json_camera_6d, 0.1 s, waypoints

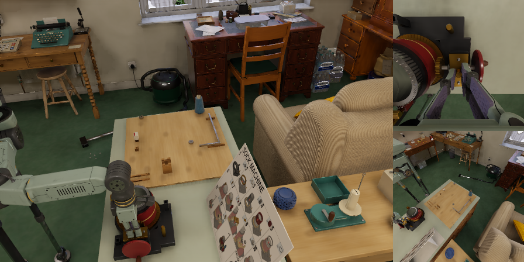R -205 325 998, 6 80 59, 15 58 -80, 12. Base. Camera 942, -5 -81 -59
{"arm": {"position": [-0.205, 0.325, 0.998], "rotation": [0.987, -0.136, 0.084, 0.148, 0.580, -0.801], "gripper": 0.012}, "base": [0.000, 0.000, 0.000]}

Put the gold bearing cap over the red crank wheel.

{"arm": {"position": [-0.205, 0.329, 1.001], "rotation": [0.985, -0.145, 0.098, 0.165, 0.578, -0.800], "gripper": 0.000}, "base": [0.000, 0.000, 0.000]}
